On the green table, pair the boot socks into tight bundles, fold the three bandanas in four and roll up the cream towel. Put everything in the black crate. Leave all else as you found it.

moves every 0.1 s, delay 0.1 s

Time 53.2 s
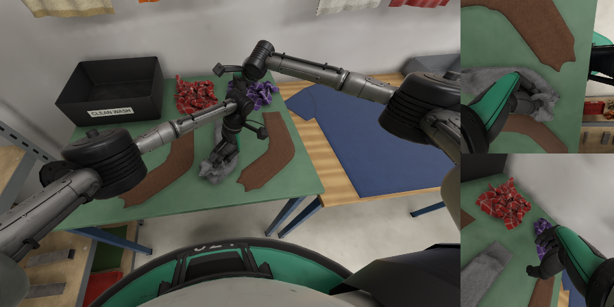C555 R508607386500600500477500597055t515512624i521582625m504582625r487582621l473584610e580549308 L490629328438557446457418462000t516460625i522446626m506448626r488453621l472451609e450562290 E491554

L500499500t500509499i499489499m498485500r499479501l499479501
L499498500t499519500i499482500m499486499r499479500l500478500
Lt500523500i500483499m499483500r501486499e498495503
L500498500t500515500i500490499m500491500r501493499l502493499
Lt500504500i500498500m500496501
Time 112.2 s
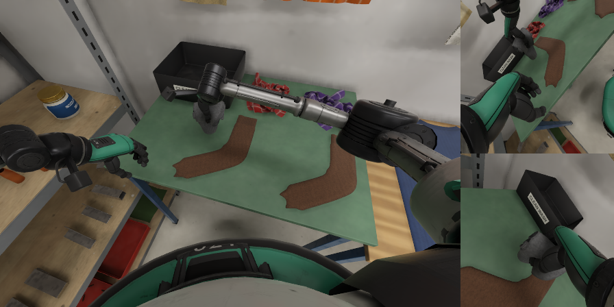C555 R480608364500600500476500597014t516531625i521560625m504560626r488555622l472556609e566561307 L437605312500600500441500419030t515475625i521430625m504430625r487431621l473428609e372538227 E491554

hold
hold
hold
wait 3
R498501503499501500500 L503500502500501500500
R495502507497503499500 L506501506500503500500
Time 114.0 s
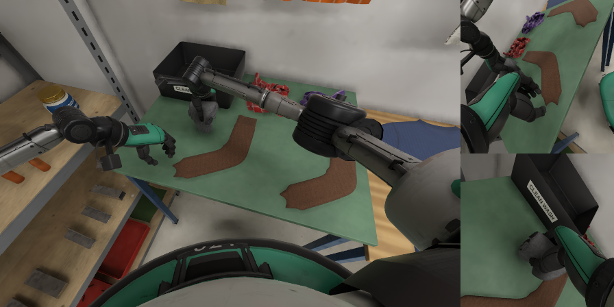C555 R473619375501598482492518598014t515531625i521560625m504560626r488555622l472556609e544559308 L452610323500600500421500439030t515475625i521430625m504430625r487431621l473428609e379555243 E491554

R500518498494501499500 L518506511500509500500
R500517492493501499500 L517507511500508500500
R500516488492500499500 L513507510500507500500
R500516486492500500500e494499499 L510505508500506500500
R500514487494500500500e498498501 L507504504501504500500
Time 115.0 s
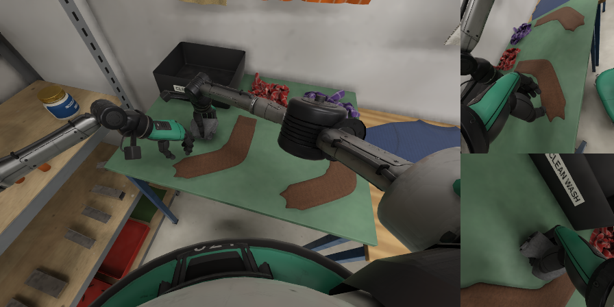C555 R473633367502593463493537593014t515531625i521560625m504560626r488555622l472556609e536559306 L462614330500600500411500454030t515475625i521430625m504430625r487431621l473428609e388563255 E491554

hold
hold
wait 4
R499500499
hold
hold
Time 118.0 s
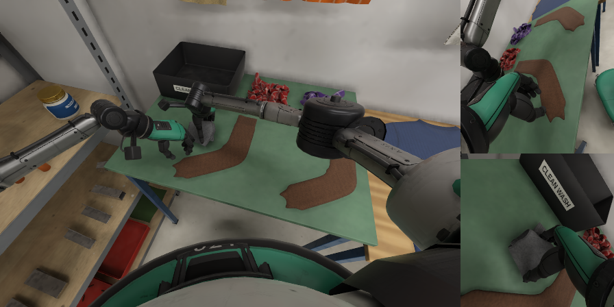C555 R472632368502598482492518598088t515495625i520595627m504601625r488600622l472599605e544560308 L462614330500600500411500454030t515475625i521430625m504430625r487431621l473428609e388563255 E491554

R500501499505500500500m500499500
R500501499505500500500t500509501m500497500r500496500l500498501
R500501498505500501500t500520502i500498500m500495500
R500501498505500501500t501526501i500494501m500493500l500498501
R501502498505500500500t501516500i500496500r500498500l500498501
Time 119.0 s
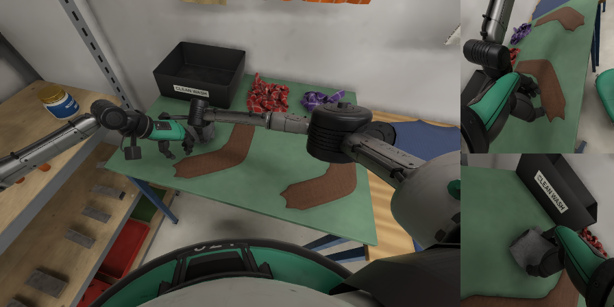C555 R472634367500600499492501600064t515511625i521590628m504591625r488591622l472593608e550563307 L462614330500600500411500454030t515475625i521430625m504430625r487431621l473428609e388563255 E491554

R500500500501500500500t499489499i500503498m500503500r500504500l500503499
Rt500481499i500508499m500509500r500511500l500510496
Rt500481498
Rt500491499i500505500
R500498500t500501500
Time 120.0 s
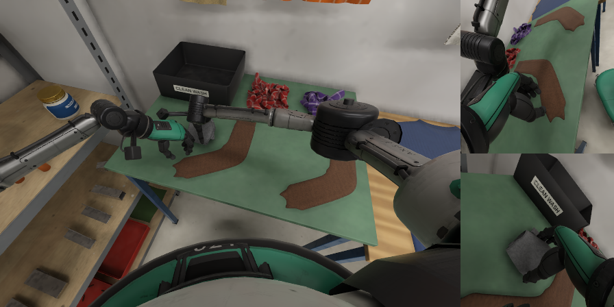C555 R473628367500600501492499600090t515494624i521599625m504599625r488600622l472600605e552561308 L462614330500600500411500454030t515475625i521430625m504430625r487431621l473428609e388563255 E491554

R508469502499502500500e511486506
R515473503499503500500e515490505
R524479505499505500500e520491503
R529483506500506500500
R531486507500506500500
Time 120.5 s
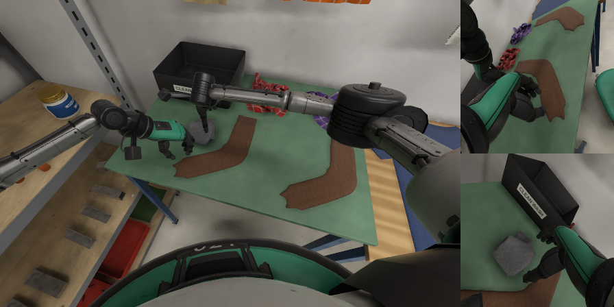C555 R480614369500600500498500600090t515494625i521599625m504599625r488600622l472600605e559555310 L462614330500600500411500454030t515475625i521430625m504430625r487431621l473428609e388563255 E491554

R532491508500506500500
R532494509499506500500
R532497510499506500500
R532501511500506499500
R532505511500505499500e517497497
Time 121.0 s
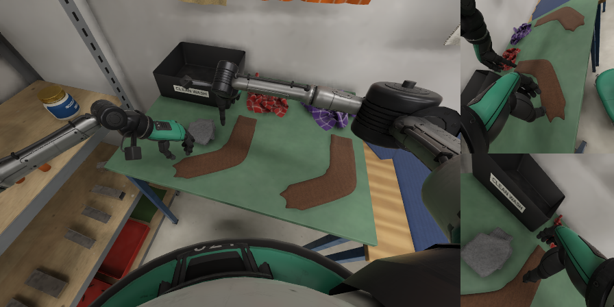C555 R496611373500600500508500600090t515494625i521599625m504599625r488600622l472600605e570554309 L462615330500600500411500454030t515475625i521430625m504430625r487431621l473428609e388563255 E491554

R530507511500505500500
R527508511500504500500
R522508509500504500500
R516507507
R511505505
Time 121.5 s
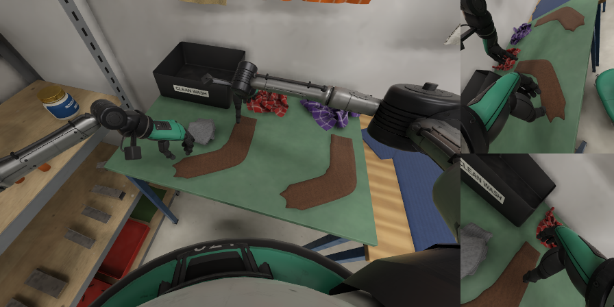C555 R509615379500600500516500599090t515494625i521599625m504599625r488600622l472600605e577553308 L462614330500600500411500454030t515475625i521430625m504430625r487431621l473428609e388563255 E491554

R505503503500501500500
hold
hold
R500499499
hold
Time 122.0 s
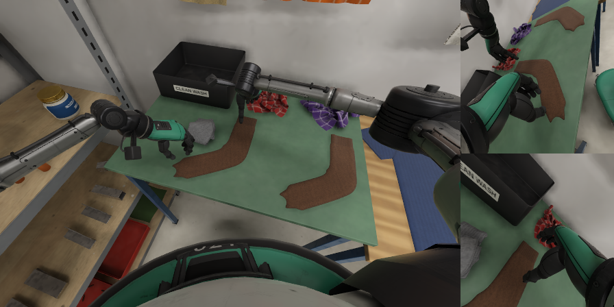C555 R511616380500600500517500599090t515494625i521599625m504599625r488600622l472600605e578554307 L462614330500600500411500454030t515475625i521430625m504430625r487431621l473428609e388563255 E491554

Rt500501500i500498500m500499500r500499500l500499500 Lt500498499m500501500l500501500
R500500501t500506500i500493500m500493500r500494500l500495502 L500501500500501500500t500497499i500499500m500501500r500502500l500502500
R501501502t500511500i500488500m500488500r500488500l500492503 L500502500t500491498i500503500m500502500
R502503504t500511500i500488500m500488500r500488500l500494503 L500504499500502500500t500500501i500502500r500501500
R503504505500501500500t500510500i500488500m500488500r500488500l500491503 L499505499500502500500t500495499i500503499m500502499
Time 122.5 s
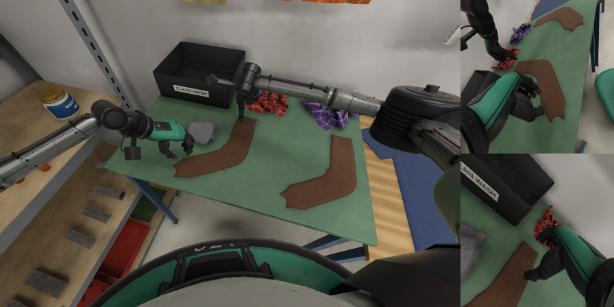C555 R512616380500600500517500599072t515502625i521590625m504590625r488591622l472593607e578554307 L462615330500600500411500454023t515470623i521431625m504432625r487432621l473430609e388563255 E491554

R503505506t500510500i500488500m500488500r500488500l500488501 L499506499500502500500t500504501i500501500m500501500
R503506507t500510500i500488500m500488500r500488500l500486501 L499507499500503500500
R503506507501501500500t500509500i500488500m500488500r500488500l500489500 L499508499500503500500
R503507507501502500500t500509500i500495500m500493500r500493500l500489500 L499508499500503500500
R503507506500502500500t500510500i500495500m500495500r500495500l500496500 L499509499
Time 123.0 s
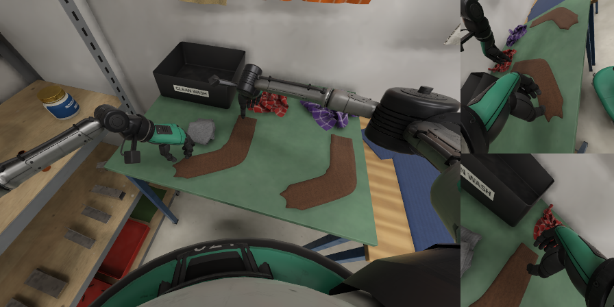C555 R513619383500600500519500598040t515517625i521571625m504572625r488573622l472576610e576555307 L462619329500600500409500459025t515473624i521433625m504433625r487432621l473430609e388564255 E491554

R503508505500502500500t500504499i500496499r500496500l500496500 L499509500500502500500
R503508505t500500499i500499500m500499500r500499500l500499500 L499510500500502500500
R502508504500501500500t500503500i500499500m500498500r500498500l500498500 L500509500500503500500
R502508503500501500500t501516497i500493499m500496499 L500510499
R501508502500502500500t500499500i500500501m500499500 L501509500500502499500
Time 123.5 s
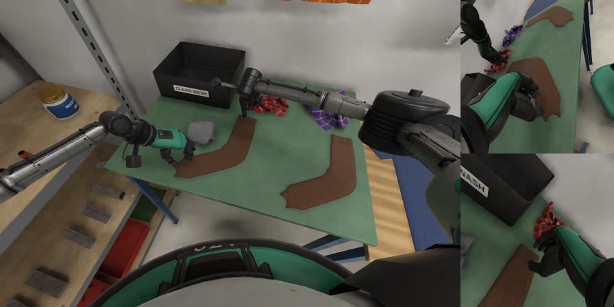C555 R514623386500600500521500598029t515524624i521568625m504568625r488568622l472571609e574556307 L461623329500600500407500463025t515473624i521433625m504433625r487432621l473430609e389565255 E491554

R501509503t500499500i500501500 L500510500
R501509502501501500500 L500510500500502500500
R501510502501501500500i500501500 L500510499
R501510501500502500500e495501501 L500509499500502500500
R501509502 L500509500
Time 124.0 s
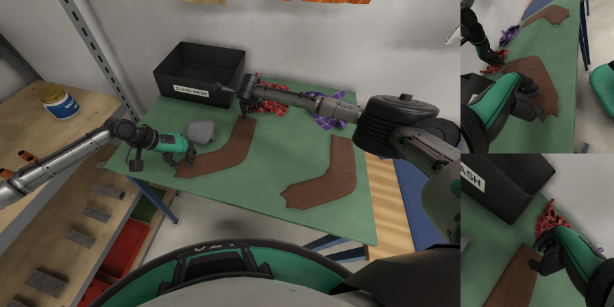C555 R515628387500600500524500597026t515526624i521567625m504567625r488568622l472570609e572558307 L461628329500600500406500465025t515473624i521433625m504433625r487432621l473430609e391567255 E491554

R501509502500501500500 L500509500501501500500
R500509501500501500500 L500509500
R500508500 L500508500500501500500
R500506500501501500500 L500506500
R500505500 L500504500
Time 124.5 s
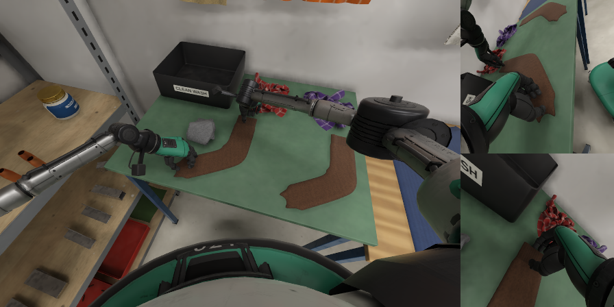C555 R515633388500600500526500597026t515526624i521568626m504567625r488568622l472570609e569559307 L461633329501600500406500467025t515473624i521433625m504433625r487432621l473430609e392569255 E491554

R500502500500501500500
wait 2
R500500500
hold
L500500500
R500501500 L500501500
R500502500 L500502500
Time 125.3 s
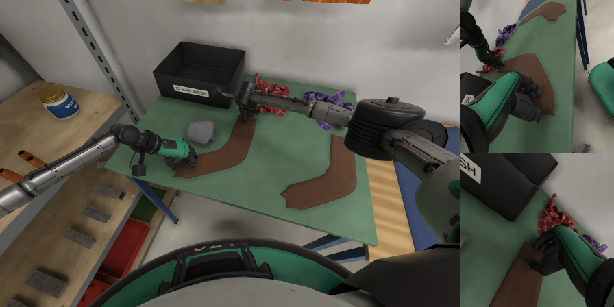C555 R515634388500600500527500596026t515526624i521568626m504567625r488568622l472570609e568560307 L461634329500600500406500467025t515473624i521433625m504433625r487432621l473430609e392569255 E491554

R500503499 L500503499
R500503499 L500503499
R500503500 L500503500
R501503500 L500503500
R500503500 L500503500
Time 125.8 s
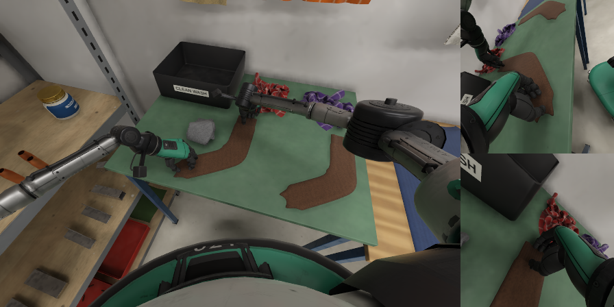C555 R515635388500600500527500596026t515526624i521567626m504567625r488568622l472570609e568560307 L461635329500600500406500467025t515473624i521433625m504433625r487432621l473430609e393570255 E491554

R500503500 L500503500i500499501
Rt499500501 Lm500499501
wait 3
Rt500502500i500499500m500499500r499499500l500498500 Lt500499500i500501500m500501500l500501500
Rt500506500i500495500m500495500r499495500l500495500 Lt500495500i500505500m500505500r500504500l500505500
Rl500495500
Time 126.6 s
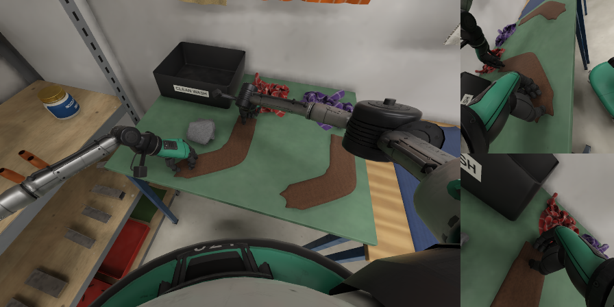C555 R515635388500600500527500596025t515527625i521567625m504567625r488567622l472570609e567561307 L461635329501600500406501467025t515473624i521434625m504434625r487432621l473430609e393570256 E491554

Rt500506500i500495500m500495500r500495500l500494500 Lt500495500i500505500m500505500r500504500l500505500
Rt500506499i500495500m500495500r500495500l500494500 Lt500495500i500505500m500505500r500504500l500506500
Rt500506499i500495500m500495500r500495500l501494500 Lt500495500i500505500m500505500r500504500l500506500
Rt500506500i500495500m500495500r500494500l501494500 Lt500495500i500506500m500505500r500504500l500506500
Rt500504500i500495500m500495500r500494500l500494500 L499502500t500495500i500506500m500505500r500505500l500506500
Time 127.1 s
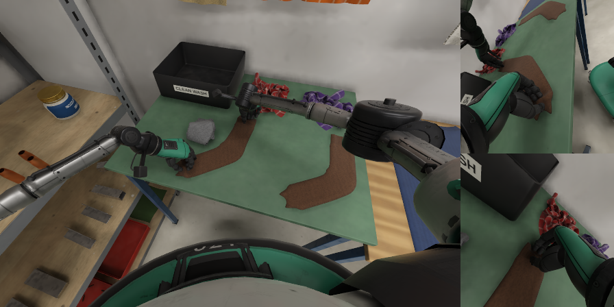C555 R515635388500600500527500596010t515534624i521559626m504559625r487559622l472561610e567561307 L461635329501600500406501467010t515466625i521441626m504442625r487438621l472439610e393570256 E491554

Rt500504500i500495500m500495500r500494500l500494500 Lt500495500i500506500m500505500l500506500
Rt500506500i500494500m500495500r500494500l500494500 L499503500t500495500i500506500m500505500r500505500l500506500
Ri500494500m500495500r500494500l500494500 Lt500494500i500507499m500505500r500505500l500506500
Rt500508499i500493498m500495500r501495500 Lt500493499i500507498m500506500r500505500
Rt500504499m500494500 Lr500505500
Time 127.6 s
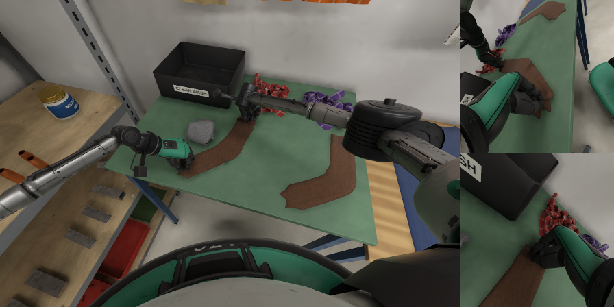C555 R515635388500600501527500596000t515538626i521553626m504553626r487550622l472551610e567561307 L461635330501600500406501467000t515462625i521447626m504448626r487445621l472448610e393570256 E491554

Rt501517495i499491497m500496498 Lt501483494i499510496m500504497r500506500
Rt504534485i498483493m501492495 Lt503467485i498517492m501508495
R500503499t506548473i497476487m501489492 L499503499t506453473i497525487m502512492
R501503499t507548472i497474486m501487492
hold
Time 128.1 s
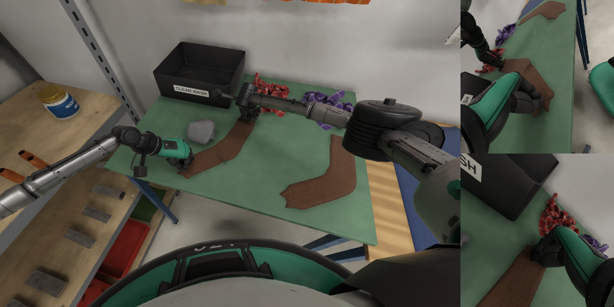C555 R515635388500600500527500596000t514538626i521551626m505551626r488547622l472549610e567561307 L461635329501600500406501467000t514456624i520453624m503450625r487453622l472451610e393570256 E491554

R501503500 Lt508466478
hold
L500503500
hold
R501504500
hold
hold
R501503500
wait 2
R501497499 L500497501
R500490498 L500490501
R499480498 L501480501
